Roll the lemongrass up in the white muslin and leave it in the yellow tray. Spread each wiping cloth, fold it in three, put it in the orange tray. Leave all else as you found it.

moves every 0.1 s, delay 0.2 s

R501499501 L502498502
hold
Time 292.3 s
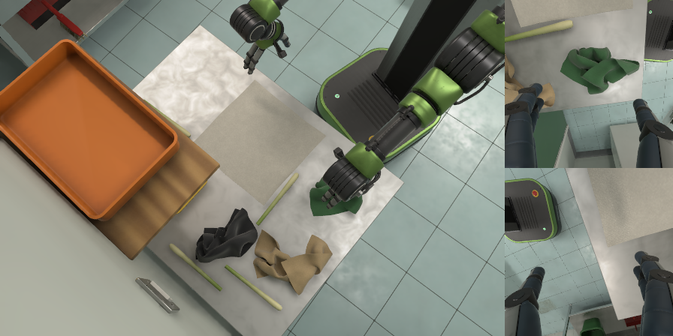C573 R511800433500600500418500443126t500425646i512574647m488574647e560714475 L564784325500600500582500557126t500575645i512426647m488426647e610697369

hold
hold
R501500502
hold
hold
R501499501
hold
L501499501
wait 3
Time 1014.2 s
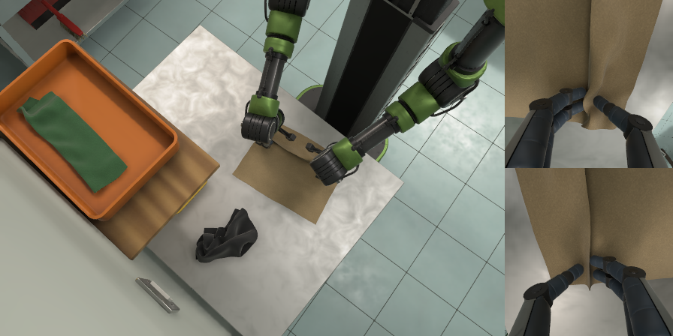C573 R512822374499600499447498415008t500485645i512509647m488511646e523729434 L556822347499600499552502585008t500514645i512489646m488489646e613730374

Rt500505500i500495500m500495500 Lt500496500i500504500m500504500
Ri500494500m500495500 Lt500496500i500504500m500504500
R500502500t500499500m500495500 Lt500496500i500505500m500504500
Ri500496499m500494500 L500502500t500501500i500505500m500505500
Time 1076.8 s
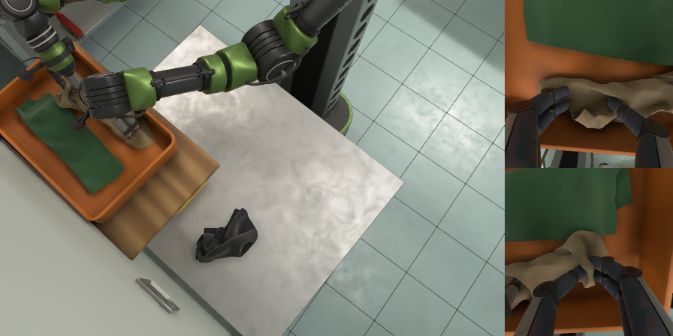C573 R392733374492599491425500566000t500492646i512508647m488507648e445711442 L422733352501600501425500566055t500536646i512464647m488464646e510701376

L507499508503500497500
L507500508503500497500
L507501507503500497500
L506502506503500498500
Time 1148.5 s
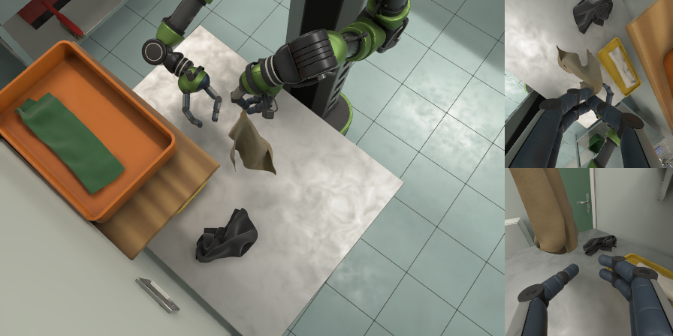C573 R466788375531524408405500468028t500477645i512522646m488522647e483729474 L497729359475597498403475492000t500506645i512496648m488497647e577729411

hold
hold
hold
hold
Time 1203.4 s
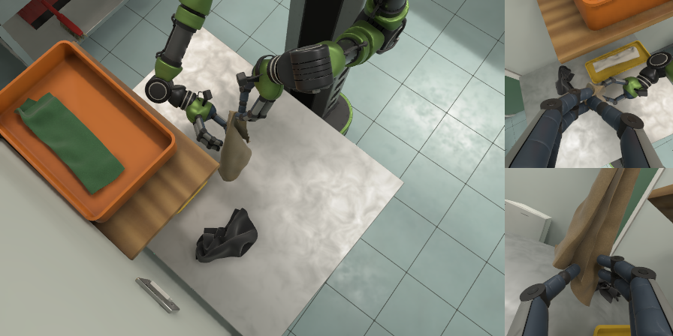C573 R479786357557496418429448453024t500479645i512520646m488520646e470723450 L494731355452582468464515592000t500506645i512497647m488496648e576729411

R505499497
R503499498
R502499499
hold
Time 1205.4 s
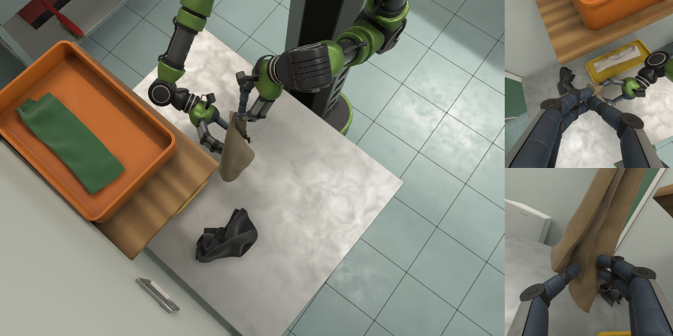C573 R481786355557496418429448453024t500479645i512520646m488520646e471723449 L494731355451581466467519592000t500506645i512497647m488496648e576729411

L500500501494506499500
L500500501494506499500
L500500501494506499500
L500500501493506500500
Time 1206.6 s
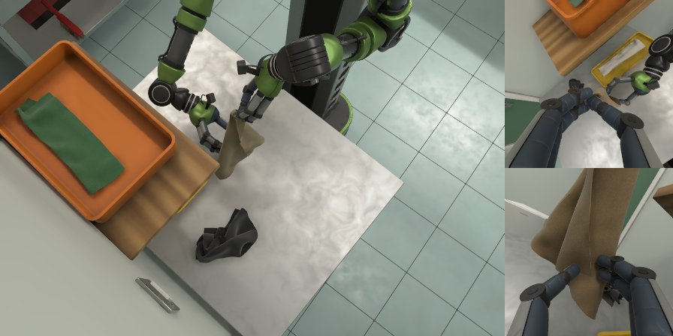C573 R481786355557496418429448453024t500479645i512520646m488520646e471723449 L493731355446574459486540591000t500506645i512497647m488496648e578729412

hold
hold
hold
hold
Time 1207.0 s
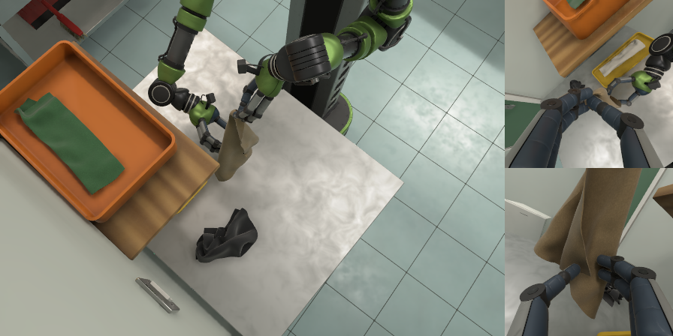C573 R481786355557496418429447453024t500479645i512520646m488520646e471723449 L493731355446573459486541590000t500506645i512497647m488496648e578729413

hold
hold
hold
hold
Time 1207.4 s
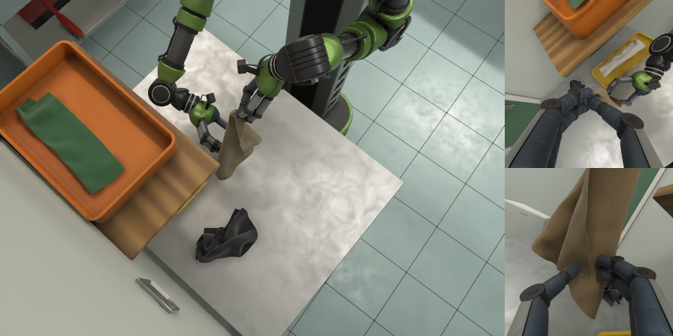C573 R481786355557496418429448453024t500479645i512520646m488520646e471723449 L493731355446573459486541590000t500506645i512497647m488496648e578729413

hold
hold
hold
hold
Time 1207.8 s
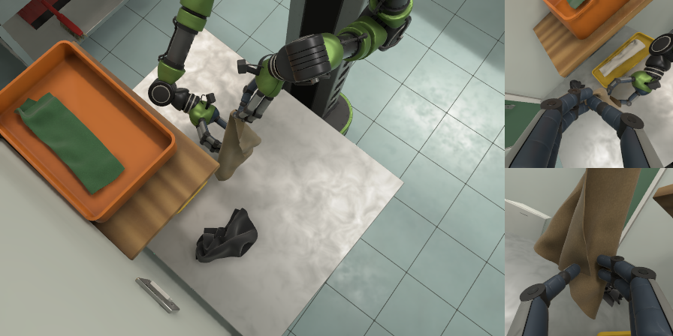C573 R481786355557496418429448453024t500479645i512520646m488520646e471723449 L493731355446573459486541590000t500506645i512497647m488496648e578729413

hold
hold
hold
hold
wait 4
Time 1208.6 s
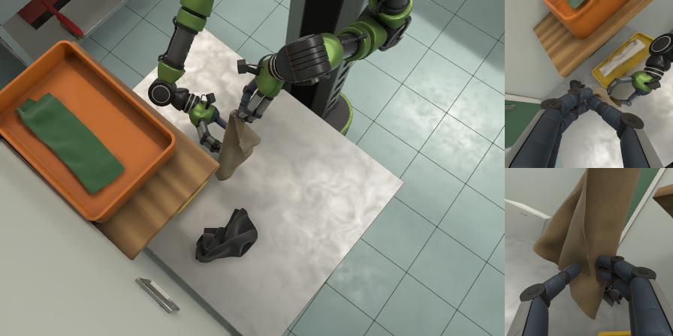C573 R481786355557496418429448453024t500479645i512520646m488520646e471723449 L493731355446573459486541590000t500506645i512497647m488496648e578729413

hold
hold
hold
hold
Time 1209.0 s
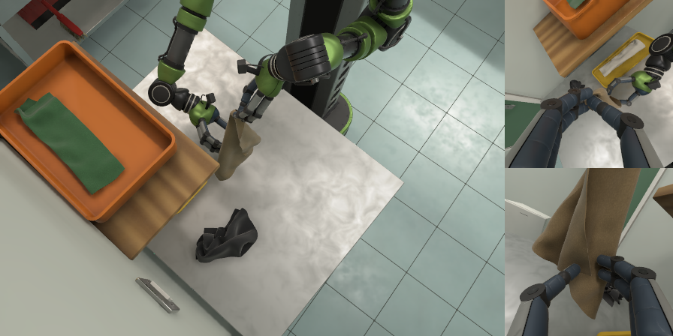C573 R481786355557496418429448453024t500479645i512520646m488520646e471723449 L493731355446573459486541590000t500506645i512497647m488496648e578729413

hold
hold
hold
hold
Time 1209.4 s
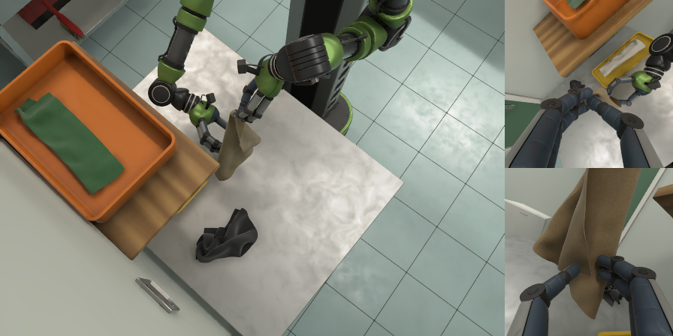C573 R481786355557496418429448453024t500479645i512520646m488520646e471723449 L493731355446573459486541590000t500506645i512497647m488496648e578729413

hold
hold
hold
hold
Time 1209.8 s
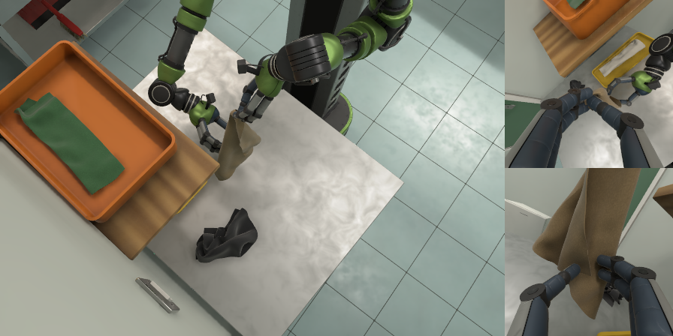C573 R481786355557496418429448453024t500479645i512520646m488520646e471723449 L493731355446573459486541590000t500506645i512497647m488496648e578729413

hold
hold
hold
hold
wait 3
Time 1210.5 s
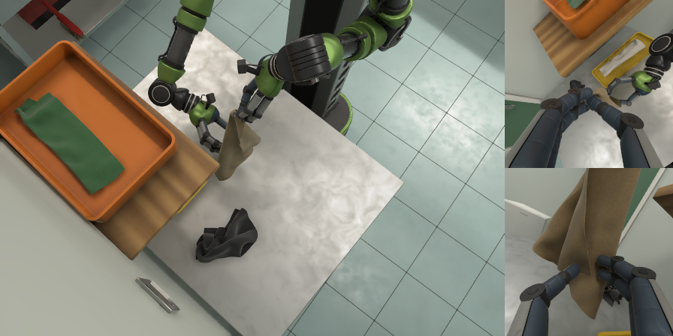C573 R481786355557496418429448453024t500479645i512520646m488520646e471723449 L493731355446573459486541590000t500506645i512497647m488496648e578729413

hold
hold
hold
hold
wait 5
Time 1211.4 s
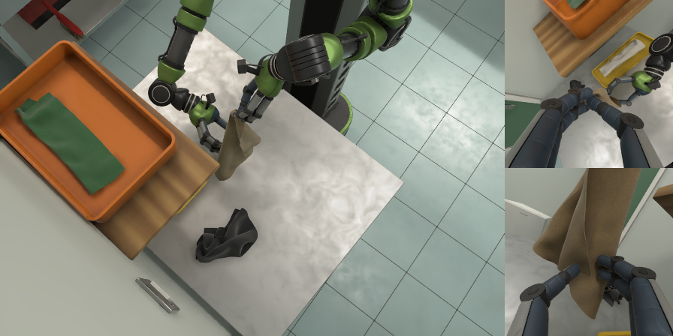C573 R481786355557496418429448453024t500479645i512520646m488520646e471723449 L493731355446573459486541590000t500506645i512497647m488496648e578729413

hold
hold
hold
hold
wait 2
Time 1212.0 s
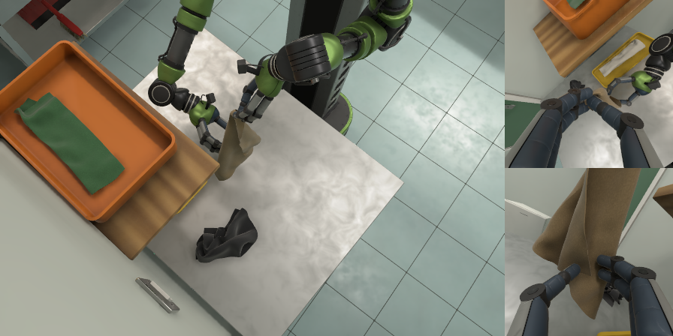C573 R481786355557496418429448453024t500479645i512520646m488520646e471723449 L493731355446573459486541590000t500506645i512497647m488496648e578729413

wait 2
R499499504501501499500
R496499508503501498500
R493498513506501496500
R491497517507501495500
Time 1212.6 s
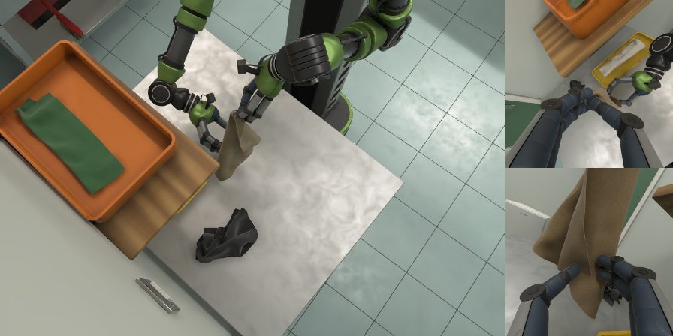C573 R480786356556497417428449453024t500479645i512520646m488520646e471724450 L493731355446573459486541590000t500506645i512497647m488496648e578729413

R490498519509501494500
R489498519509501493500
R489498519509501493500
R489498519509501493500
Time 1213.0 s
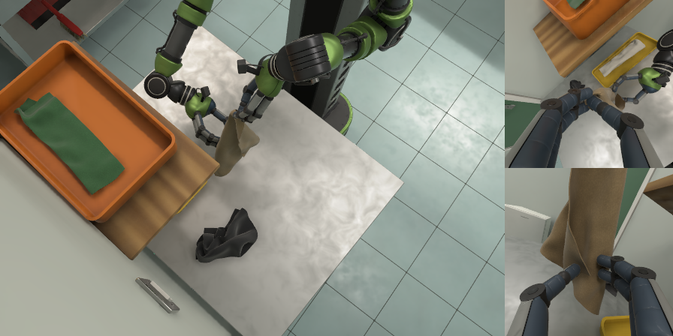C573 R477786362555501417424459449024t500479645i512520646m488520646e472725456 L493731355446573459486541590000t500506645i512497647m488496648e578729413

R489498520509501493500
R489498520509502493500
R489498519509502493500
R489498518508501494500
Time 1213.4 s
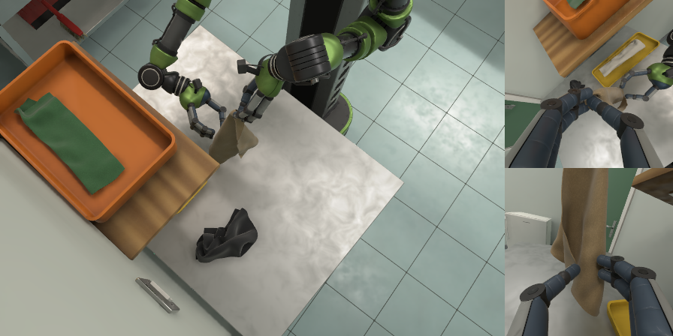C573 R472785368554506416421471447024t500479645i512520646m488520646e473727460 L493731355446573459486541590000t500506645i512497647m488496648e578729413

R491498515507501495500
R494498511505501496500
R497499507
R499499504501500499500
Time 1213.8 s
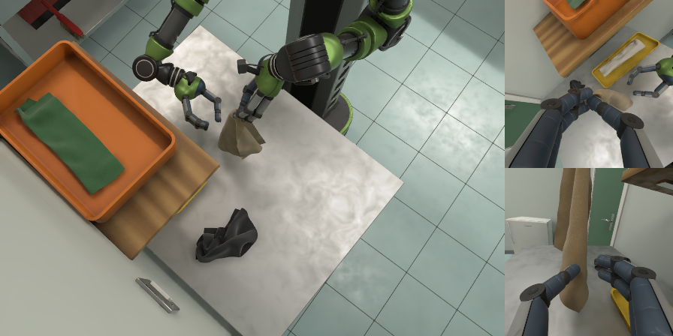C573 R469785374553510416418481446024t500479645i512520646m488520646e473727463 L493731355446573459486541590000t500506645i512497647m488496648e578729413

hold
hold
hold
hold
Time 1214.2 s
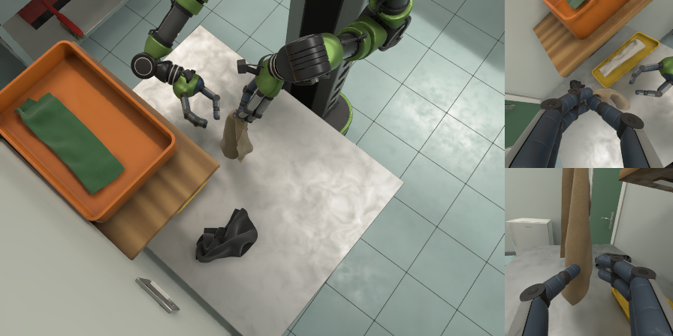C573 R469785374553510416418483446024t500479645i512520646m488520646e474727463 L493731355446573459486541590000t500506645i512497647m488496648e578729413

hold
hold
hold
hold
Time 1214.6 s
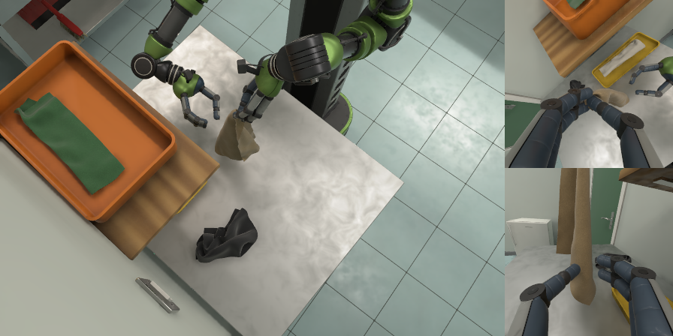C573 R469785374553510416418483446024t500479645i512520646m488520646e474727463 L493731355446573459486541590000t500506645i512497647m488496648e578729413

hold
hold
hold
hold
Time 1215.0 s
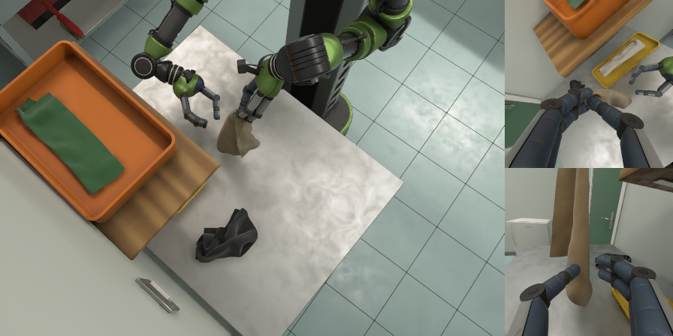C573 R469785374553510416418483446024t500479645i512520646m488520646e474727463 L493731355446573459486541590000t500506645i512497647m488496648e578729413

hold
hold
hold
hold
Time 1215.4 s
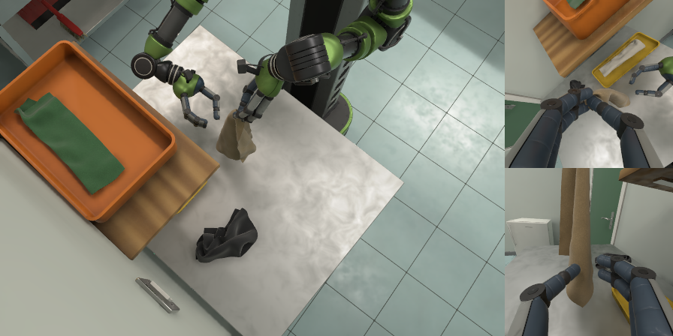C573 R469785374553510416418483446024t500479645i512520646m488520646e474727463 L493731355446573459486541590000t500506645i512497647m488496648e578729413

hold
hold
hold
hold
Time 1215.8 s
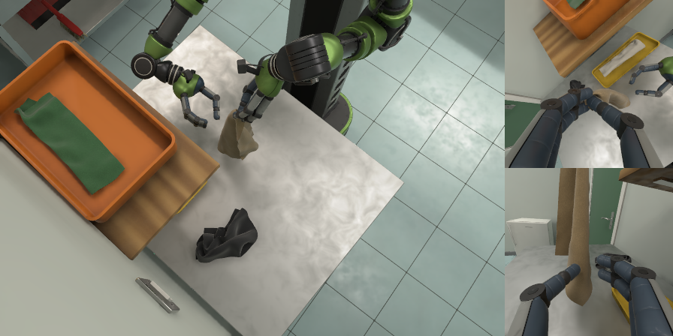C573 R469785374553510416418483446024t500479645i512520646m488520646e474727463 L493731355446573459486541590000t500506645i512497647m488496648e578729413

hold
hold
hold
hold
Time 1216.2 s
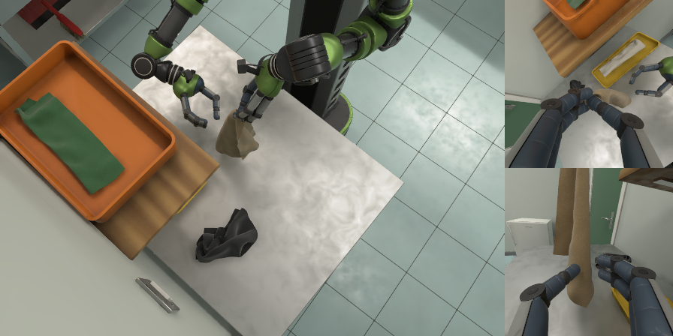C573 R469785374553510416418483446024t500479645i512520646m488520646e474727463 L493731355446573459486541590000t500506645i512497647m488496648e578729413

hold
hold
hold
hold
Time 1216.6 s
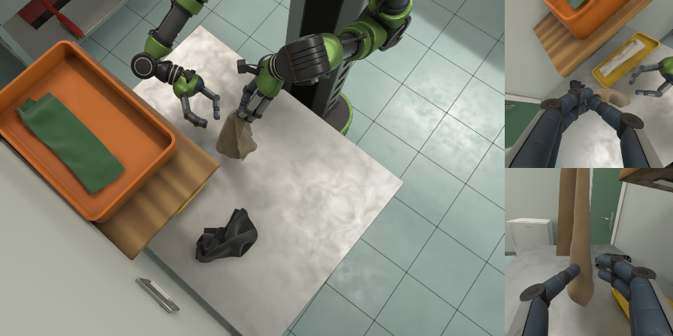C573 R469785374553510416418483446024t500479645i512520646m488520646e474727463 L493731355446573459486541590000t500506645i512497647m488496648e578729413

hold
hold
hold
hold
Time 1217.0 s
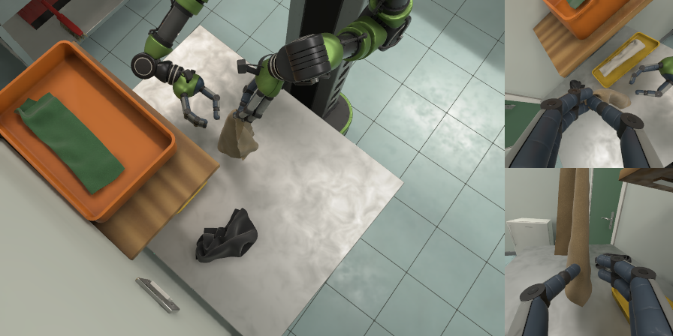C573 R469785374553510416418483446024t500479645i512520646m488520646e474727463 L493731355446573459486541590000t500506645i512497647m488496648e578729413

hold
hold
hold
hold
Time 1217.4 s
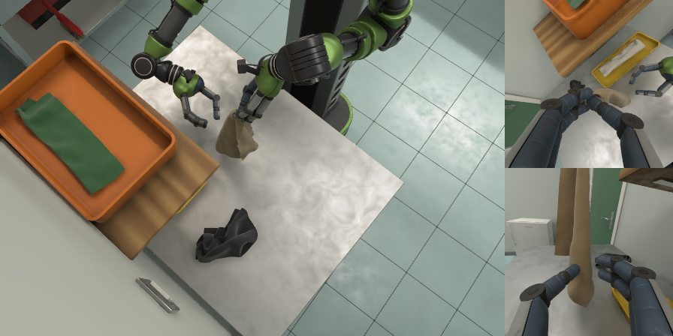C573 R469785374553510416418483446024t500479645i512520646m488520646e474727463 L493731355446573459486541590000t500506645i512497647m488496648e578729413

hold
hold
hold
hold
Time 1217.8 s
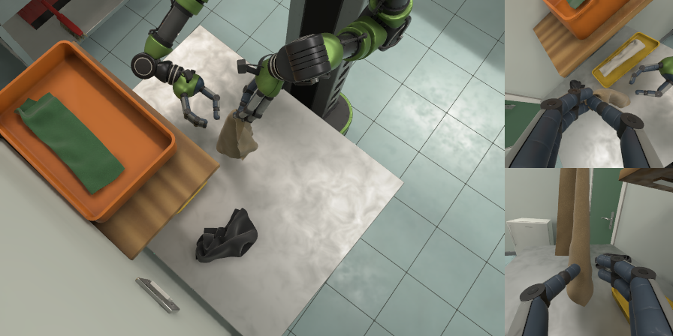C573 R469785374553510416418483446024t500479645i512520646m488520646e474727463 L493731355446573459486541590000t500506645i512497647m488496648e578729413

hold
hold
hold
hold
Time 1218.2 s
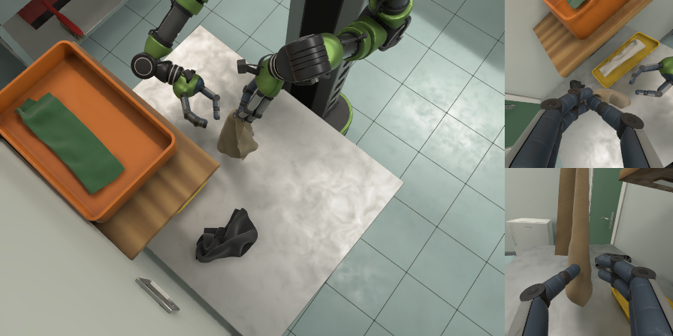C573 R469785374553510416418483446024t500479645i512520646m488520646e474727463 L493731355446573459486541590000t500506645i512497647m488496648e578729413

hold
R505498504502503500500
R509497508504506500500
R516495513507511499500
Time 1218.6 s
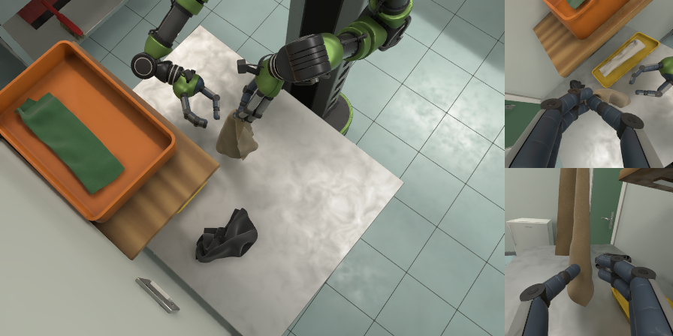C573 R469785375553511416417483446024t500479645i512520646m488520646e474727464 L493731355446573459486541590000t500506645i512497647m488496648e578729413

R521493515509515499500
R526492516510517498500
R527492515510518498500
R527493512510518498500
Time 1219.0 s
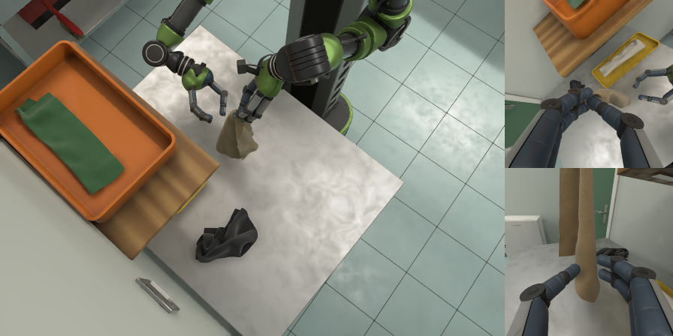C573 R475783379540519410410489458024t500479645i512520646m488520646e488730478 L493731355446573459486541590000t500506645i512497647m488496648e578729413

R527494510511519498500
R528496508511519498500
R529498506511518498500
R532499503510517498500
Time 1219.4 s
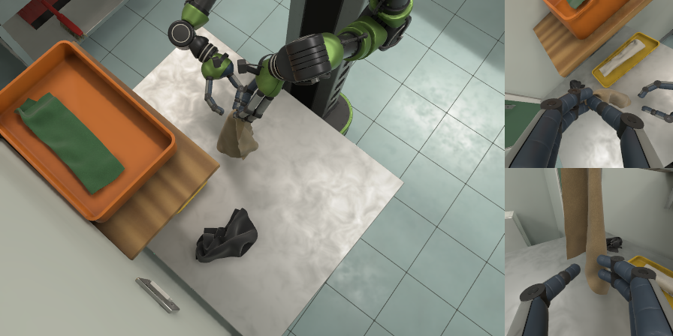C573 R484782382520531407403495478024t500479645i512520646m488520646e499728495 L493731355446573459486541590000t500506645i512497647m488496648e578729412

R534499500510517498500
R535500498510517498500
R535501495510517498500
R534501493510517499500
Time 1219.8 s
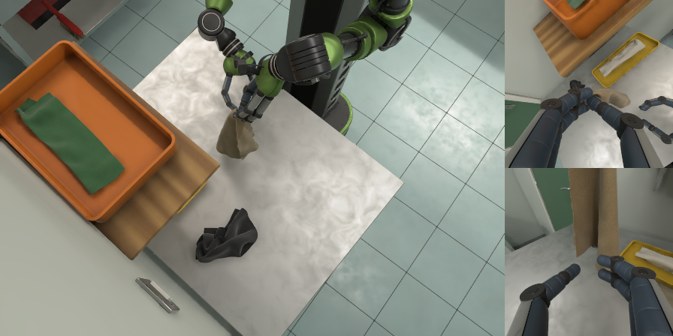C573 R495782382501543410400499498024t500479645i512520646m488520646e496724509 L493731355446573459486541590000t500506645i512497647m488496648e578729412

R531501490510516499500
R525499487507514498500
R518500484505511498500
R511501482504508498500
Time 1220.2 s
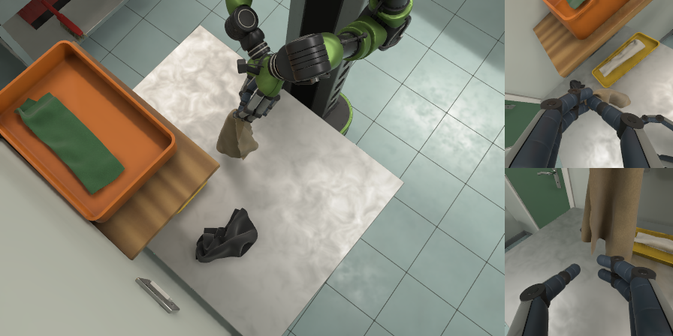C573 R504783379485554417402499518024t500479645i512520646m488520646e484725509 L493731355446573459486541590000t500506645i512497647m488496648e578729412

R505502481503506499500
R499503481503505499500
R495504483503504500500
R493504486
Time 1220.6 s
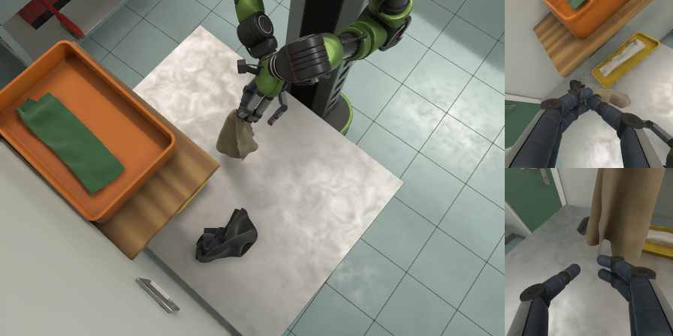C573 R507784372479557421404500526024t500479645i512520646m488520646e483727501 L493731355446573459486541590000t500506645i512497647m488496648e578729412

R492504488
R491504490
R491504490
R491504490
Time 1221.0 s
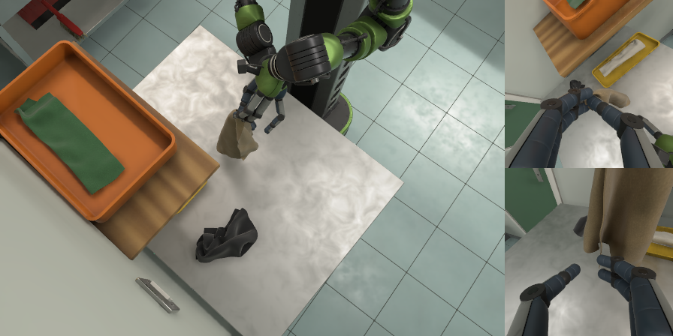C573 R504785367477559422404500528024t500479645i512520646m488520646e485728497 L493731355446573459486541590000t500506645i512497647m488496648e578729413

R492504490
R493503493
R495502495
hold
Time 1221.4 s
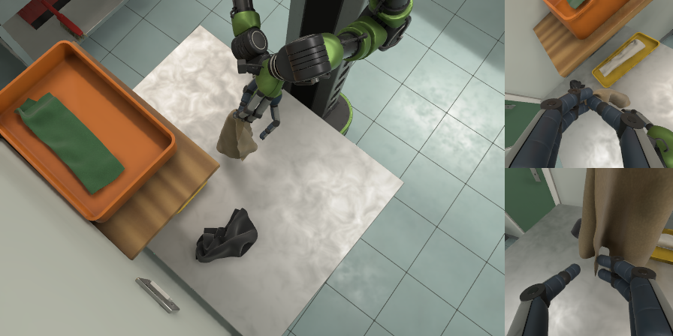C573 R501787364477559422404500528024t500479645i512520646m488520646e486728494 L493731355446573459486541590000t500506645i512497647m488496648e578729413

hold
hold
hold
hold
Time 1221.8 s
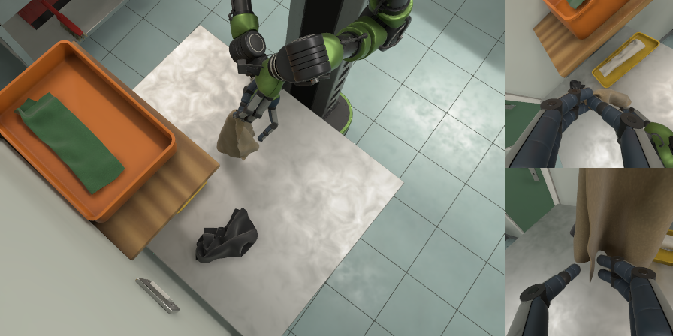C573 R500787363477559422404500528024t500479645i512520646m488520646e487729493 L493731355446573459486541590000t500506645i512497647m488496648e578729412

hold
hold
hold
hold
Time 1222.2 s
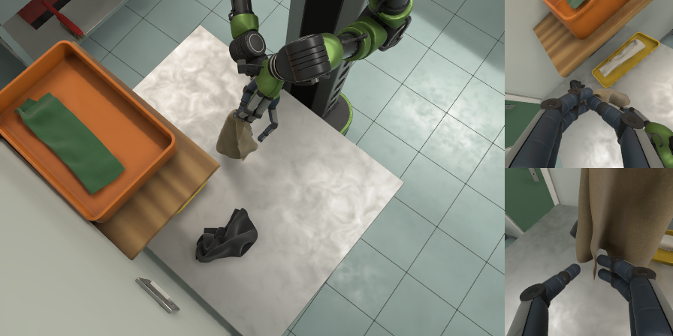C573 R500787363477559422404500528024t500479645i512520646m488520646e487729493 L493731355446573459486541590000t500506645i512497647m488496648e578729412

hold
hold
hold
hold
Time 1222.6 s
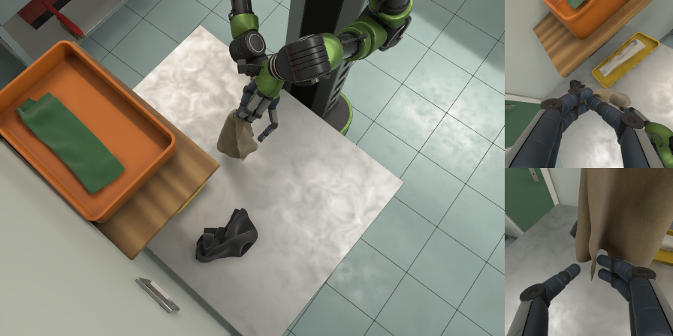C573 R500787363477559422404500528024t500479645i512520646m488520646e487729493 L493731355446573459486541590000t500506645i512497647m488496648e578729412

hold
hold
hold
hold
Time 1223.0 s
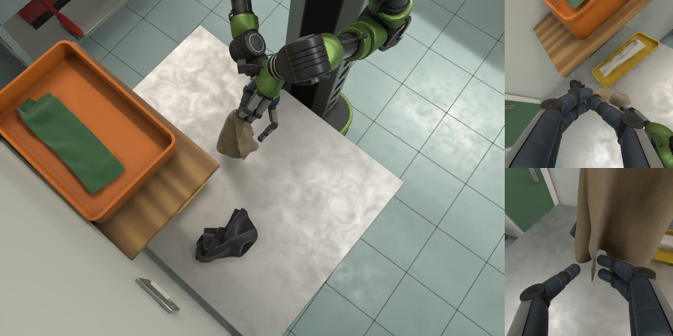C573 R500787363477559422404500528024t500479645i512520646m488520646e487729493 L493731355446573459486541590000t500506645i512497647m488496648e578729412

hold
hold
hold
hold
hold
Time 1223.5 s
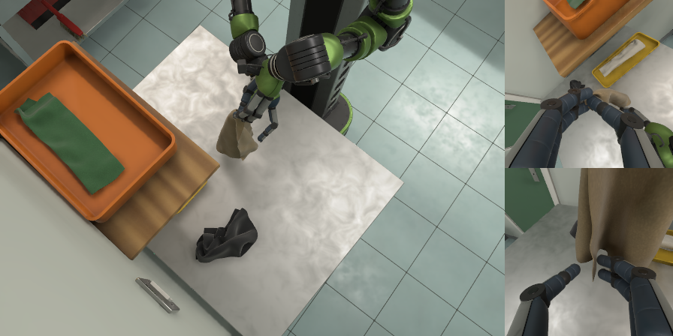C573 R500787363477559422404500528024t500479645i512520646m488520646e487729493 L493731355446573459486541590000t500506645i512497647m488496648e578729412

hold
hold
hold
hold
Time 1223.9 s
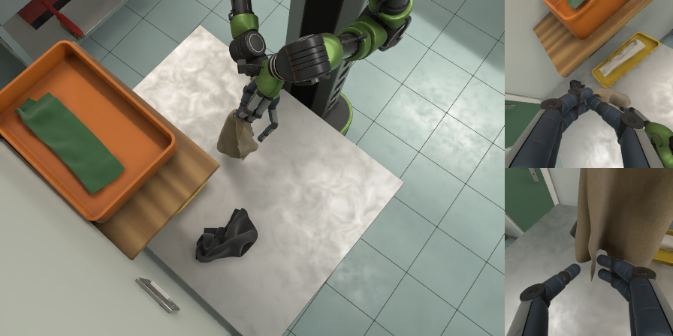C573 R500787363477559422404500528024t500479645i512520646m488520646e487729493 L493731355446573459486541590000t500506645i512497647m488496648e578729412

hold
hold
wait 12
R499500500t500502500i500498500m500498500
R498500499t500505500i500495500m500496500
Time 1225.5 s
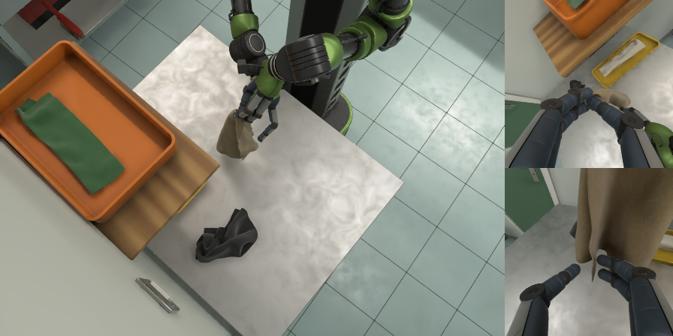C573 R500787363477559422404500528024t500479645i512520646m488520646e487729493 L493731355446573459486541590000t500506645i512497647m488496648e578729412

R497500500m500496500
Rt500505500i500495500m500496500
R498500501t500505500i500495500m500496500
Rt500505500i500495500m500496500
